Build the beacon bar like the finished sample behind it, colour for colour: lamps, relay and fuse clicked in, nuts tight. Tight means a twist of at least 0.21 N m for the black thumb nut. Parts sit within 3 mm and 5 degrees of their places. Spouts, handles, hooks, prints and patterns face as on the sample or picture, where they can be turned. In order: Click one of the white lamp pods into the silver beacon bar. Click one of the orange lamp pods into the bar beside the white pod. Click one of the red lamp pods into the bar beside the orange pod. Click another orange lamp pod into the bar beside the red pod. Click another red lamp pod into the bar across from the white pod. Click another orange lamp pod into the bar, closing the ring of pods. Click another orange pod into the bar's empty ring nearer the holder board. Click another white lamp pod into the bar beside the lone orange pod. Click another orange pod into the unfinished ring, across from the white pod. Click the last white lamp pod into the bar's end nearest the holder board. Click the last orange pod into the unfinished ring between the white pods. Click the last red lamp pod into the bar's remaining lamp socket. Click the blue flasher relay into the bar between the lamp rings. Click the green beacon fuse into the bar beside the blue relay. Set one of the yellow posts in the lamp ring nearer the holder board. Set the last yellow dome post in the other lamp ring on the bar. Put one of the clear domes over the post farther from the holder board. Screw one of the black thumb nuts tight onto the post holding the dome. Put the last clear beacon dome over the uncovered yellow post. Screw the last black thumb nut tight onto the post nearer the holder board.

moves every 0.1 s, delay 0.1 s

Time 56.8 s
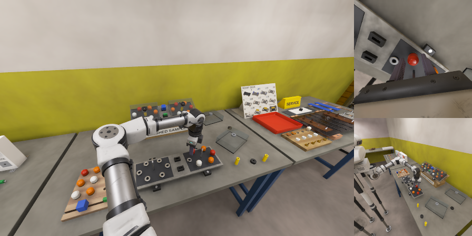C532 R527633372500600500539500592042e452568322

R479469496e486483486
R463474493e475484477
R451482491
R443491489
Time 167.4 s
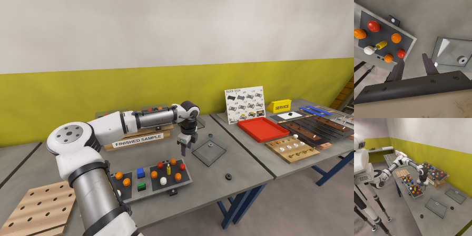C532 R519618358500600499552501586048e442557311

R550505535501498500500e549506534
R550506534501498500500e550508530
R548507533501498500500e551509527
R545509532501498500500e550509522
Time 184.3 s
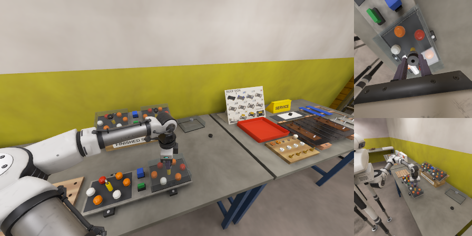C532 R494622341500600500501500600029e422557286

R500502500499522500500e499506502
R500502500499545500500
R500502500499558500500
R500502500500559500500e497519505
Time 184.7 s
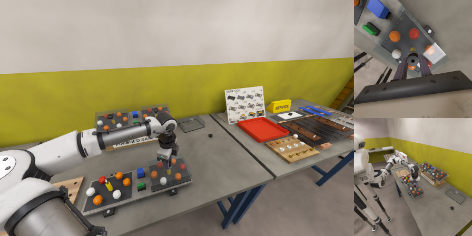C532 R494622341500600500539500592029e422559287

R501502500500559500500
R501502500499560501500
R501502500499560501500e498516505
R501502499500560500500
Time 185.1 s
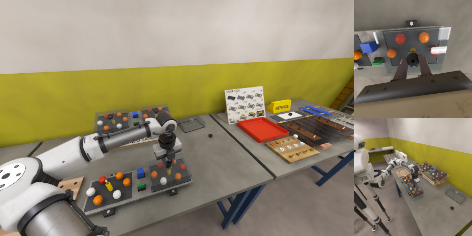C532 R494622341500600500594500535029e421567289

R501502499500559500500
R501502499499559500500e499516504
R501502499499560500500
R501502499499560500500
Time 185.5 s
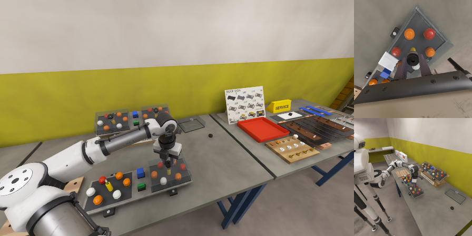C532 R494622341500600500590500456029e420573290

R501502499499559500500e500513503
R501502499499559500500e500508502
R501502499500560500500e501494499
R500502499500560500500
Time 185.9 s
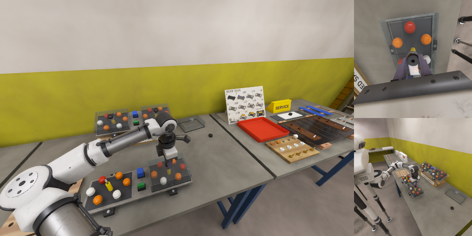C532 R494622341500600500530500405029e420578291

R500502499499560500500e500505501
R500502499499559501500e500506502
R500502499499559500500e500494499
R500502499499560500500e500496499
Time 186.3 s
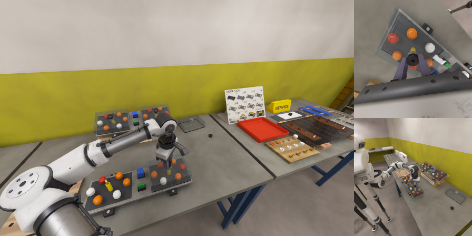C532 R494622341500600500451500413029e420578291

R500502499499560500500
R500502499499560501500e500507502
R500502499499559501500e499495499
R500502499499559501500e499495499
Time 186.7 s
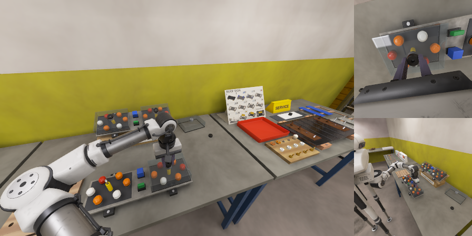C532 R494622341500600500403500476029e420579291

R500502499499559501500e500502501
R500502499499556501500
R500502499499537500500
R500502499500516500500
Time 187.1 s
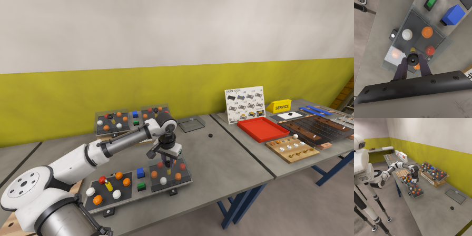C532 R494622341500600500414500550029e420579291

hold
hold
R500500500
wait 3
R500500500500500500510
hold
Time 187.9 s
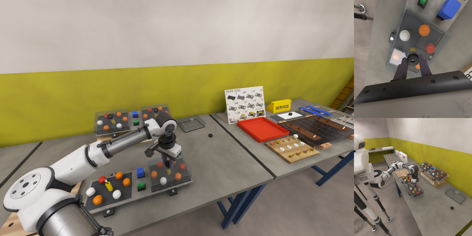C532 R494622341500600500417500556029e420580292

hold
hold
R500500500500499500500
R500501500500483500500
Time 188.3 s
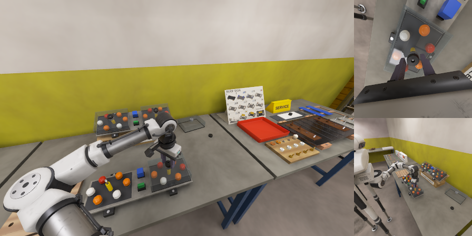C532 R494622341500600500417500556039e420580291

R500501499500462500500e500491498
R500501499500447500500
R499500500500443500500e500487497
R499500500500443500500
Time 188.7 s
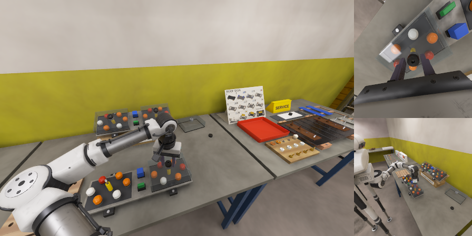C532 R494622341500600500400500506039e420577291

R500500500500443500500e500483496
R500500500500443500500
R500499500501443500500e501483496
R500500500501443500500
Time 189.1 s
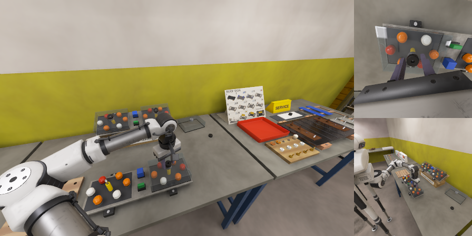C532 R494623341500600499426500433039e420572290

R500500500500443500500e502482496
R500500500500443500500
R500499500500443500500e503482496
R500499500501443500500
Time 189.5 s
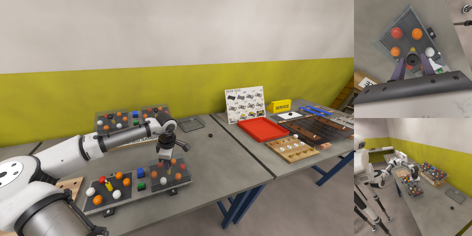C532 R494622341500600500496500400039e421565288

R500500500500443500500e503480495
R500500500500443500500
R500500500500443500500e501493498
R500500500501443500500
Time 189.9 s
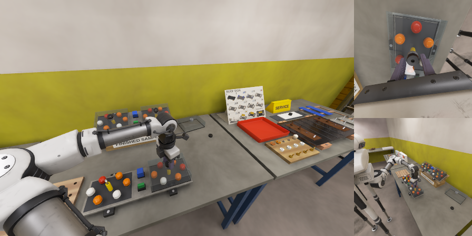C532 R494622341500600499568500427039e422558287

R500500500501443500500e500496498
R500499500500443500500e498503500
R500499500500443500500
R500500501500443500500e500500500
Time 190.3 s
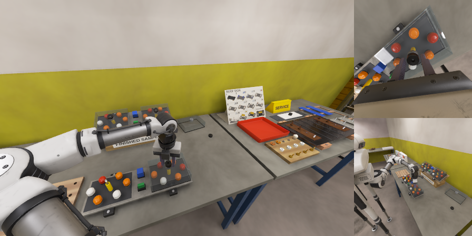C532 R494622341500600500600500497039e422557286

R500500500501443500500e500501500
R500500500501443500500
R500500500501443500500e497505500
R500500500500443500500
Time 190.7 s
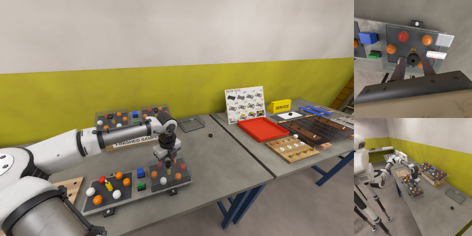C532 R494622341499600500572500569039e423557286

R500500500500443499500
R500499500500443500500e503488497
R500499500501445500500e500499499
R500500500501461500500
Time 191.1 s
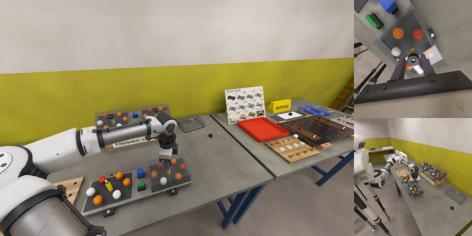C532 R494622341500600499501501600039e423556286

R500500500500482500500
R500500500500496500500
R500500500500500500486
hold
hold
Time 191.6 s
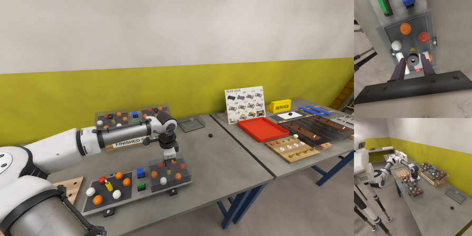C532 R494622341500600500476500597039e423556286

hold
hold
hold
R500500500500501500494
R500500500500518500500
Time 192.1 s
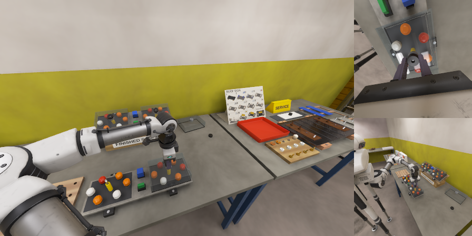C532 R494622341500600500476500597029e423556286

R500500500500540500500
R501500500499554500500e496518505
R501500499499557500500
R501500499499557500500
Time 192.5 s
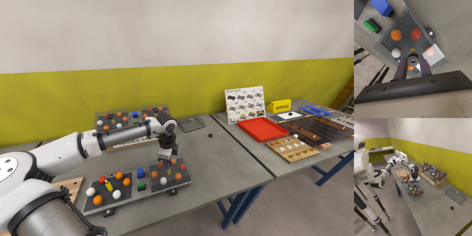C532 R494622341500600500530500595029e422561287

R500500499499558500500e497518504
R500500499499558500500
R500500499499558500500
R500500499499558500500e499516504
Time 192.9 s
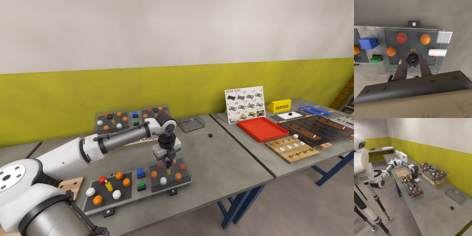C532 R494622341500600500589500545029e420568288

R500500498499558501500
R500500498499558501500
R500500498499558501500e500513504
R500500498499558501500
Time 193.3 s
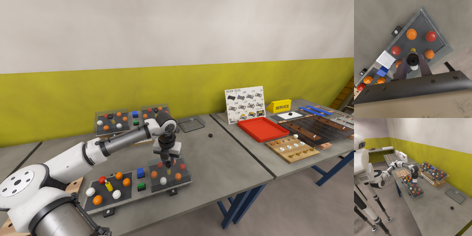C532 R494622341501600500594500466029e420575290

R499500498499558501500e500503501
R499500499499558501500e500492499
R499500499500558501500
R499500499500558501500e500504501
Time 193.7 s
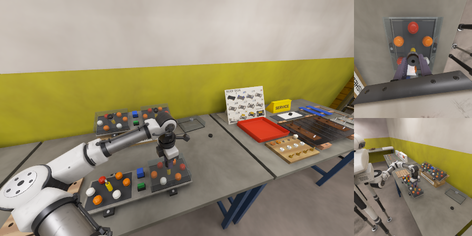C532 R494622341501600500541500409029e420577291

R499500499500558501500e500501500
R499500499500557501500e500491498
R499500499500557501500e500496499
R499500500500558501500
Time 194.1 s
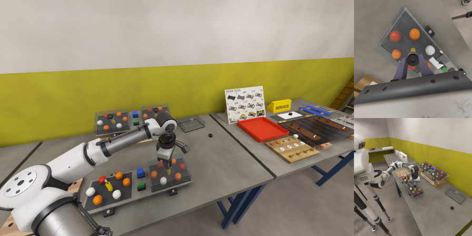C532 R494622341500600500464500407029e420577291

R499500500499558500500e500504501
R499500500499558500500e499493498
R499500500500558501500e500494499
R499500500500558501500
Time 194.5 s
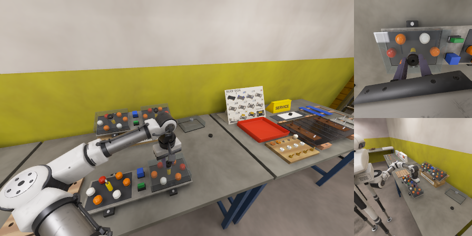C532 R494622341501600500408500462029e420577291

R499500500500558501500e500504501
R500500500500558501500e500493499
R500500500500556501500e500493499
R500500500500540501500
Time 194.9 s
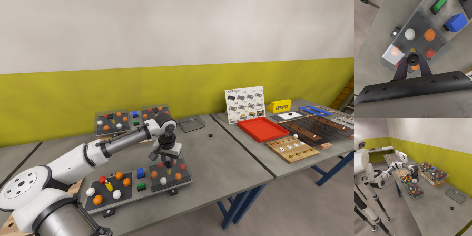C532 R494622341500600500408500540029e420578291

hold
R500500500500504500500
hold
hold
R500500500500500500510
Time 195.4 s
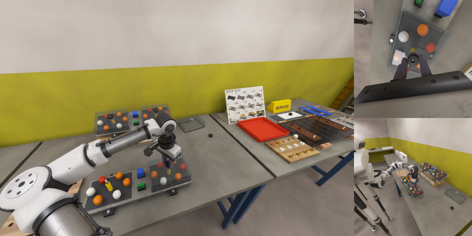C532 R494622341500600500421500562029e420578291

R500500500500500500509
hold
hold
R500500500500492500500
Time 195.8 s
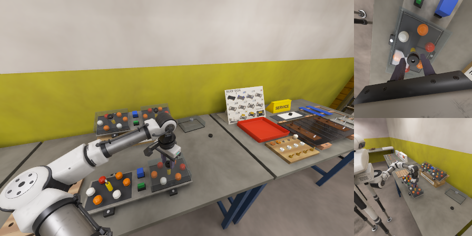C532 R494622341500600500422500562039e420578291

R500500500500471500500e501491499
R500500500500452500500
R500500500500443500500e501483497
R500500500500442500500
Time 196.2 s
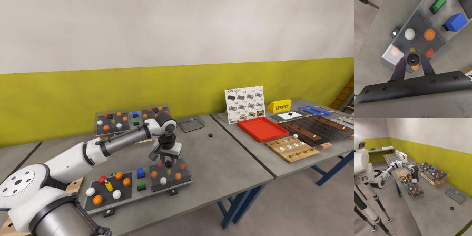C532 R494622341500600500402500522038e420575290

R500500500500442500500e501482496
R500500500500443500500
R500500500500443500500e502482496
R500500500501442500500
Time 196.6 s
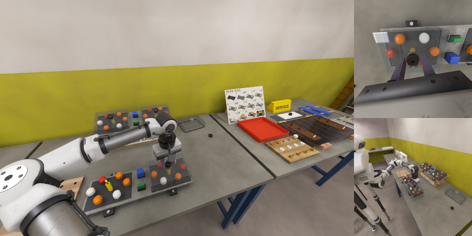C532 R494622341500600499416500445038e420569289

R500500500501442500500e502482495
R500500500500442500500
R500500500500442500500e504480496
R500500500500442500500
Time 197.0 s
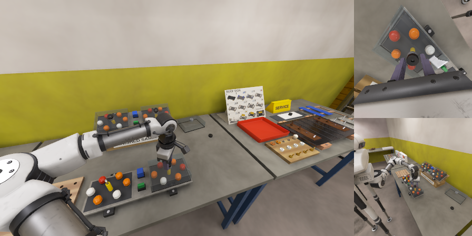C532 R494623341500600500482500402038e421562287

R500499500501442500500e502489497
R500500500500442500500e500498499
R500500500500442500500
R500500500500442500500e499504501
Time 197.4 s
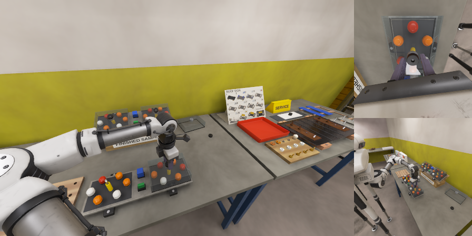C532 R494622341500600500558500419038e422557286

R500499500501442500500
R500500500501443500500e499502500
R500501500500443500500e499501500
R500501500500442499500
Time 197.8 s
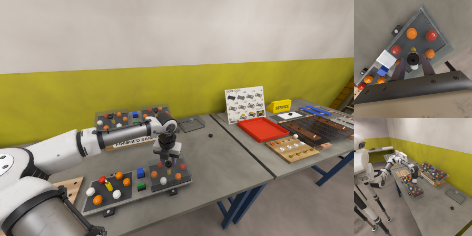C532 R494622341500600500599500485038e422557286

R500500500500442500500e499502500
R500499500500442500500
R500500500501442500500e502497500
R499500500501442500500e499501499
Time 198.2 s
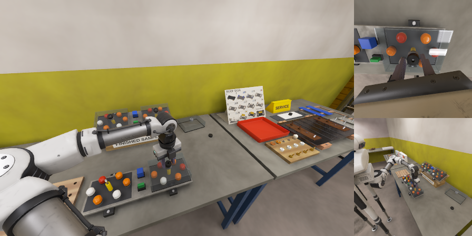C532 R494622341500600500579500561038e422558286

R500500500500442500500
R500500500500442500500
R500500500500442500500e501496499
R500500500501451500500
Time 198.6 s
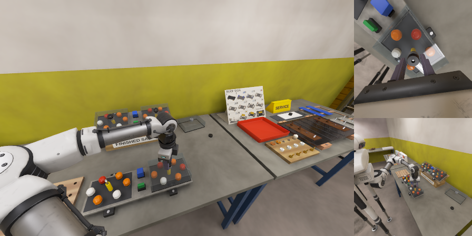C532 R494622341499600499511501599038e423556286

R500500500501471499500e499504500
R500500500500490500500
hold
R500500500500500500487
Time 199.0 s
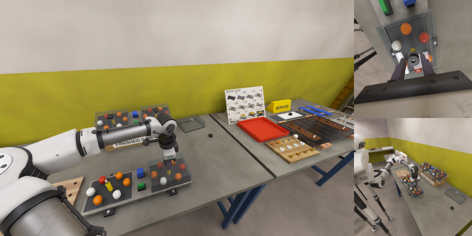C532 R494623341500600500475500597038e422556286

hold
hold
hold
hold
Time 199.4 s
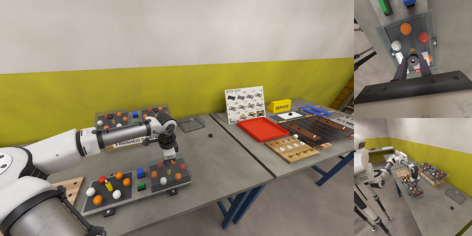C532 R494622341500600500475500597029e423556286

hold
R500500500500509500494
R500500500500529500500
R500500500499548500500e496516504
R501500499499556500500
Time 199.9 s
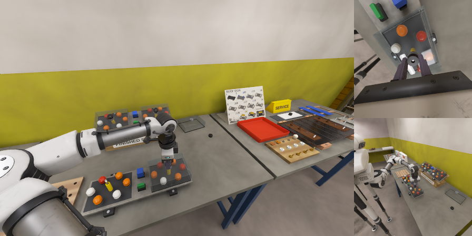C532 R494622341500600500500500600029e422558286

R501500499499558500500
R501500499499558500500e498517505
R500500499499558500500
R500500499499558501500
